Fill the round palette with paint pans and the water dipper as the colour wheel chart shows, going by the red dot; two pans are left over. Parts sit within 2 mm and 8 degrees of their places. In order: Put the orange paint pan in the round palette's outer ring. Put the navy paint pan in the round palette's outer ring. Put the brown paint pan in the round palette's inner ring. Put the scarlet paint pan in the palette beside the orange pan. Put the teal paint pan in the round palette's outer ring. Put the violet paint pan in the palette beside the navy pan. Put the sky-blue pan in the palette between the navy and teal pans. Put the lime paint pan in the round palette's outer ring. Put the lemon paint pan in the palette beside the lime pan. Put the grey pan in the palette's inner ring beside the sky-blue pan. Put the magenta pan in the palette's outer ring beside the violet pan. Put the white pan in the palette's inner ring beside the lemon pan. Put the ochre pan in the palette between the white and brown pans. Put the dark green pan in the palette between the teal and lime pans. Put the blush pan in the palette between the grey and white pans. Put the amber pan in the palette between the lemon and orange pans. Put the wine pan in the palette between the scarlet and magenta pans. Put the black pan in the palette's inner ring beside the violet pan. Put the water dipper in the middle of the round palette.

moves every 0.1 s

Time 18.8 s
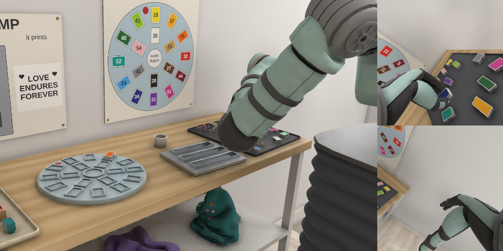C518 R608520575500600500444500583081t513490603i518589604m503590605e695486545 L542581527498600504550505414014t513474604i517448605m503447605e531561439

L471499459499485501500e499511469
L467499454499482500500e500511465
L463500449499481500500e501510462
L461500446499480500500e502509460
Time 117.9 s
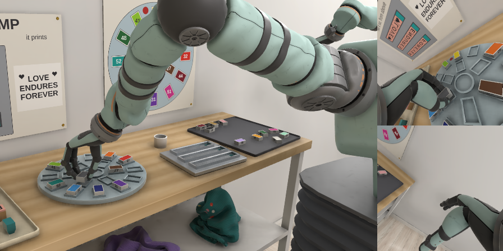C518 R608545574500600500444500583081t513490603i518589604m503590605e695510549 L450588433495600501598505483014t512474604i517448605m503447605e504499377

L502501500
L501502499
L501503499
L501503500
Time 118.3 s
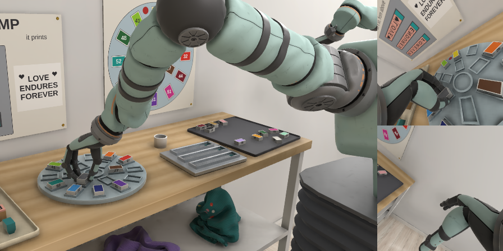C518 R608545574500600500444500583081t513490603i518589604m503590605e695510549 L450590433496600502598505483014t512474604i517448605m503447605e503500377

L501502500
hold
hold
L501498500500501499500
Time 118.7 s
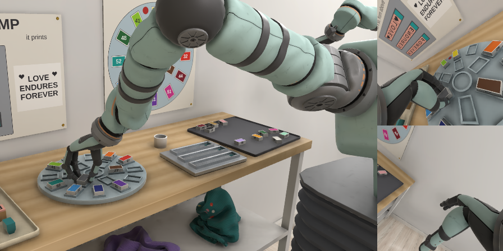C518 R608545574500600500444500583081t513490603i518589604m503590605e695510549 L450590433495600502598505483014t512474604i517448605m503447605e503500378

L501496500
L501494500
L501493499
L502495499
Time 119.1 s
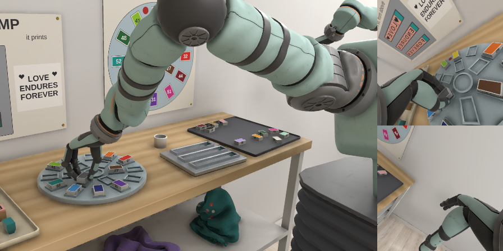C518 R607545574500600500444500583081t513490603i518589604m503590605e695510549 L450588433496600502598504482014t512474604i517448605m503447605e504499377

hold
hold
hold
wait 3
L500499499501499500500
